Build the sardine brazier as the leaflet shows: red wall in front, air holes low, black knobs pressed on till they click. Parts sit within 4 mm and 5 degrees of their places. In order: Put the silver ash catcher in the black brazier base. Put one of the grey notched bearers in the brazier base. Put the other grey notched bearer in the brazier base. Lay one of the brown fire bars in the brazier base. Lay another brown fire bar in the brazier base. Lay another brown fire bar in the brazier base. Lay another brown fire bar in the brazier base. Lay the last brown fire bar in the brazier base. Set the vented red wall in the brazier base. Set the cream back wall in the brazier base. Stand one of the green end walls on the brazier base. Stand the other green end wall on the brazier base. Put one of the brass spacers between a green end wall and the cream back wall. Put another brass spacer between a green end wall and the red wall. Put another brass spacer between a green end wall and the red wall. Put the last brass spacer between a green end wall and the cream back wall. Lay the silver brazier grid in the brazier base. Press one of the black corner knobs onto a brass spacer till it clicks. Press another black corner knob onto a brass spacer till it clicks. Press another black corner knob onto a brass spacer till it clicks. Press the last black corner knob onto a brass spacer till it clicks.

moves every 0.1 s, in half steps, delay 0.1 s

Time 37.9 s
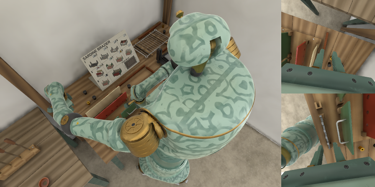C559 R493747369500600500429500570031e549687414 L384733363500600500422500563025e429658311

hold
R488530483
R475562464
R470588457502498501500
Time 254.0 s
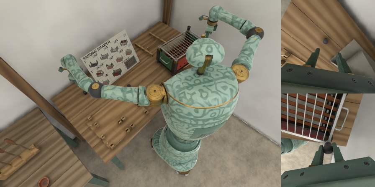C559 R622729514500600500537500593026e671679461 L384745423500600500525500597050e436692373

R500510500
R500510500
R500508500
hold
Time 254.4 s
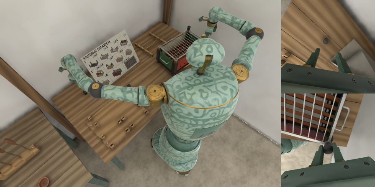C559 R622731514500600500537500593026e671680461 L384745423500600500525500597050e436692373

hold
R500510500
R500520500
R500526500
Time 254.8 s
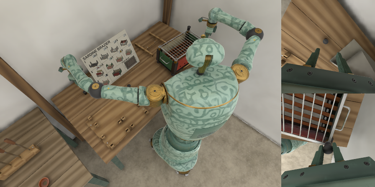C559 R622733514500600500537500593026e671681461 L384745423500600500525500597050e436692373

R500532500
R500534500
R500530500
R500516500
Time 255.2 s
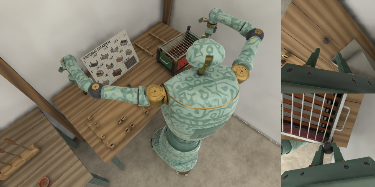C559 R622733514500600501537499593026e672682461 L384745422500600500525500597050e436692373

R500502500
R500498500
hold
hold
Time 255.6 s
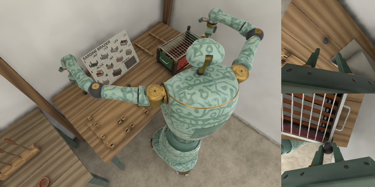C559 R622733514500600500537500593026e672681461 L384745423500600500525500597050e436692373

hold
hold
R497496500
hold
hold
R500496500
R500498500498500499514
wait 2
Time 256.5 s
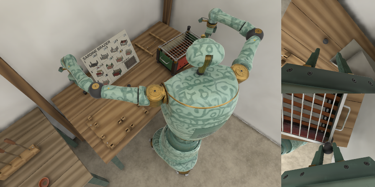C559 R622733514500600500537500593035e672681461 L384745423500600500525500597050e436692373

hold
R501496498 L501504498
R500484497 L498528493
R500470497 L495558491
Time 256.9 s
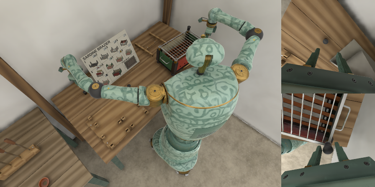C559 R622733514501600500537500593040e671681462 L384745423500600500525500597050e436692373

R500454497 L493586486
R500446500 L494602485500498500500
R500448500 L495600488
R501460498 L496588492
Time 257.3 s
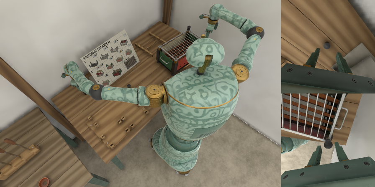C559 R622724514501600500537500593040e670677461 L383761420500600499524501597050e436698373

R501478498 L500566497
L500546497
L500524500
hold
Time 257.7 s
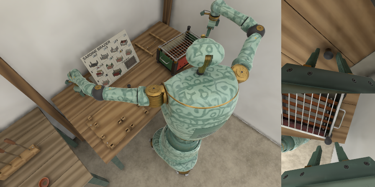C559 R622719514500600500537500593040e670675461 L383776419500600499524501597050e437704376

hold
hold
hold
L500498500500500500460
L501498498500500500460
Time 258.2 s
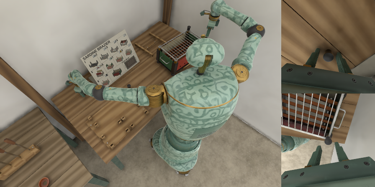C559 R622719514501600500537500593040e670675461 L382777419500600500524501597045e437704376

L501498498500500500460
L501500498500500500490
L500494500500500500490
L502468501501500498490
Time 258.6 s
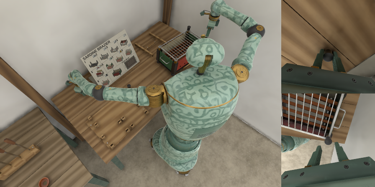C559 R622719514501600500537500593040e670675461 L383777419500600499524501597026e437704376

L504434501
L515400507500498500500
L528382513e493454471
L548382524500498500500e496456471
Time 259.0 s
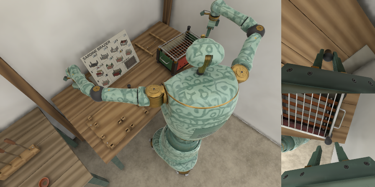C559 R622719514501600500537500593040e670675461 L385759421499600500523500597026e436697370

L565388531501496498500
L582402539
L592414545498498499500
L604432552498498499500
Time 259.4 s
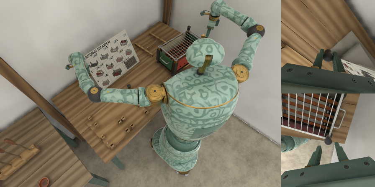C559 R622719514501600500537500593040e670675461 L398741428499600501521499598026e435692366

L611444558
L615456559500498497500
L619464560
L621472561498498499500
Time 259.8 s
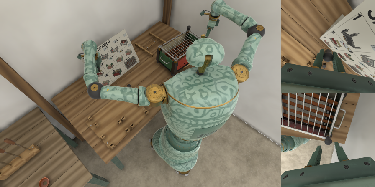C559 R622719514501600500537500593040e670675461 L420730440499600501520500598026e436689370

L622478562498496499500e513472557
L622486562
L624490561
L624496561501498498500
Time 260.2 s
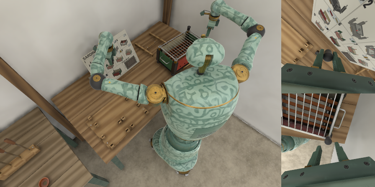C559 R622719514501600500537500593040e670674461 L445726453499600500518500598026e438684381

L621498561
L619498560501498498500
L622498559501498498500
L622498559501496498500
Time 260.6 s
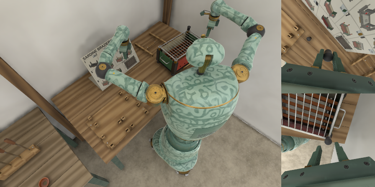C559 R622719514501600500537500593040e670674461 L469725466500600500517500599026e444680397

L621500561
L619500560500498500500
L621498561500498500500
L619498560
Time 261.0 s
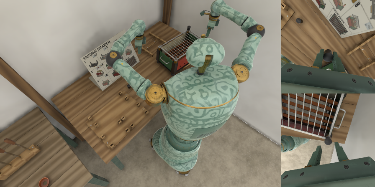C559 R622719514501600500537500593040e670674461 L494725479500600499515501599026e457677415

L621498561503498500500
L619498560
L615498559503498500500
L597498549e600496539
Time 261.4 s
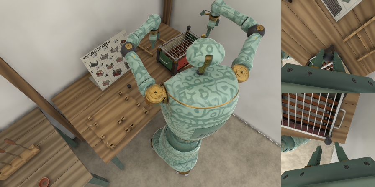C559 R622719514501600500537500593040e670674461 L518725492499600499513501599026e477676431

L574498535503498497500
L539496519
L511498506
hold
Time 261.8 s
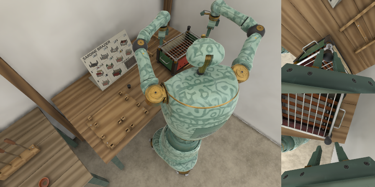C559 R622719514501600500537500593040e670675461 L531725499501600500512500599026e494676437

hold
hold
L497502500
L496506502499500502500
L494510501
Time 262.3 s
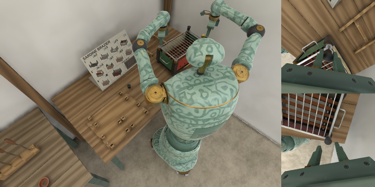C559 R622719514500600500537500593040e670675461 L530726499501600500512500599026e494676437

L494510501
L494510501
L494508501
L497510500
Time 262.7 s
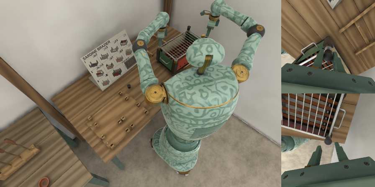C559 R622719514501600500537500593040e670675461 L529728500500600500512500599026e494678438

L500510500
L500510500
L500510497
L500510497
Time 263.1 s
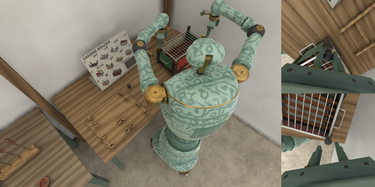C559 R622719514501600500537500593040e670675461 L529730500500600500512500599026e494679438

L498508499
hold
hold
L501498498
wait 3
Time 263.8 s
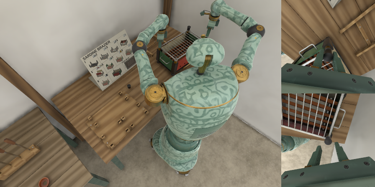C559 R622719514501600500537500593040e670675461 L529732500500600500512500599026e493680438

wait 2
L501508498
L501518498
L500524497
L500526497
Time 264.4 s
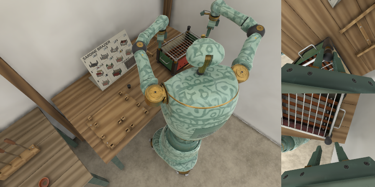C559 R622719514501600500537500593040e670675461 L529734500500600500512500599026e493681438

L501526498
L501524498
L501510498
L501496498
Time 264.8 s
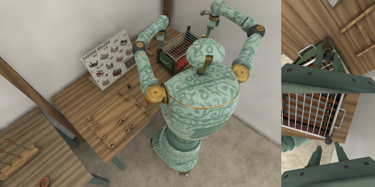C559 R622719514500600500537500593040e670675461 L529734500500600500512500599026e493681438

L501492498
hold
hold
hold
L500496497
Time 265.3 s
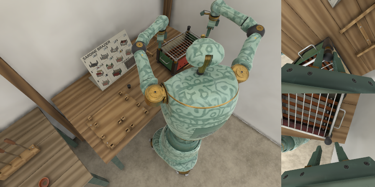C559 R622719514501600500537500593040e670675461 L529734500500600500512500599026e493681438

L500498497500500500514
hold
L500500497
hold
L500498500
